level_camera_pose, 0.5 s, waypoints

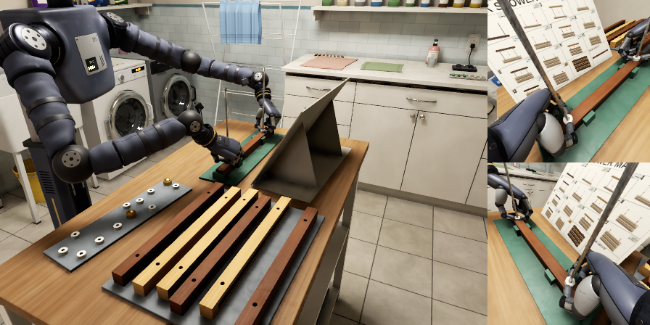R -55 515 998, -2 92 39, 100 0 6, 7, tips 18 30 106, 18 61 108, 6 44 65, -10 42 58, -21 41 53. L 68 515 1244, -28 92 -27, -69 0 73, 6, tips 18 -31 107, 18 -61 108, 6 -45 62, -10 -43 56, -22 -42 51. Base. Camera 550, -1 46 89, 100 1 0
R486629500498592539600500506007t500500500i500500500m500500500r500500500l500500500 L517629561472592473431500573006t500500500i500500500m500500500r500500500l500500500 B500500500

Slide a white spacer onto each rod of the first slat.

R486629499498592539600500506016t499493500i500507500m500499502r500500501l500499501 L517629561472592473431500573016t500508501i499492500m500500502r500501502l500501502
